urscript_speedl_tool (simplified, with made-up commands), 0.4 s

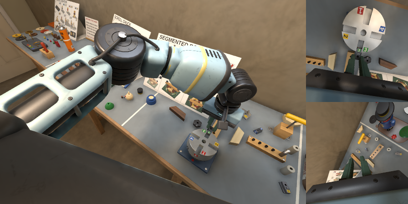R 495 234 201, 19 81 55, 15 53 -83, 21. L 227 447 276, 1 100 1, -78 0 63, 13. Base. Head 19 48. Camera 555, 0 74 67, 100 0 0

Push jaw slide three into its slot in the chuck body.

right: speedl(in_tool([0.000, 0.000, 0.000, 0.00, 0.00, 0.00]), a=5)
right: rq_move(207)
left: speedl(in_tool([-0.004, 0.000, 0.004, 0.01, 0.20, 0.01]), a=5)
left: rq_move(255)
set_base([0.000, 0.000, 0.000])
set_head([0.00, 0.00])
